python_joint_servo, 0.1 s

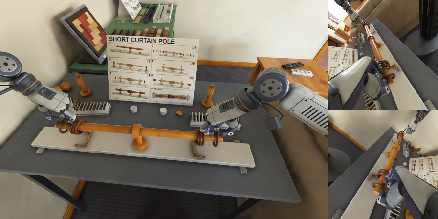R joints 62 49 -60 113 93 -78 -32, 452 -135 116, 0 -10 -99, 0 99 -10, 9, tips 18 30 106, 18 65 107, 6 43 74, -10 40 66, -22 40 59. L joints 69 78 -70 94 116 -82 -76, 455 401 116, 0 10 -99, 0 99 10, 9, tips 17 -30 106, 18 -64 107, 7 -44 74, -10 -40 66, -22 -40 59. Torso joints 628. Base. Camera 130 8 560, 69 7 -72, 10 -100 0
right.servo_j([1.084, 0.858, -1.046, 1.974, 1.621, -1.358, -0.558])
right.gripper.move(0.009)
right.move_thumb(0.018, 0.030, 0.106)
right.move_index(0.018, 0.065, 0.107)
right.move_middle(0.006, 0.043, 0.074)
right.move_ring(-0.010, 0.040, 0.066)
right.move_little(-0.022, 0.040, 0.059)
left.servo_j([1.209, 1.358, -1.223, 1.649, 2.022, -1.427, -1.334])
left.gripper.move(0.009)
left.move_thumb(0.017, -0.030, 0.106)
left.move_index(0.018, -0.064, 0.107)
left.move_middle(0.007, -0.044, 0.074)
left.move_ring(-0.010, -0.040, 0.066)
left.move_little(-0.022, -0.040, 0.059)
torso.move(0.628)
base.move(0.000, 0.000, 0.000)

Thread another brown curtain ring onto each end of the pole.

right.servo_j([1.131, 0.845, -1.027, 1.956, 1.653, -1.406, -0.546])
right.move_index(0.018, 0.064, 0.107)
right.move_ring(-0.010, 0.040, 0.065)
left.servo_j([1.251, 1.341, -1.195, 1.631, 2.013, -1.490, -1.297])
left.gripper.move(0.010)
left.move_thumb(0.017, -0.029, 0.107)
left.move_index(0.018, -0.065, 0.108)
left.move_ring(-0.010, -0.040, 0.065)
left.move_little(-0.021, -0.039, 0.060)
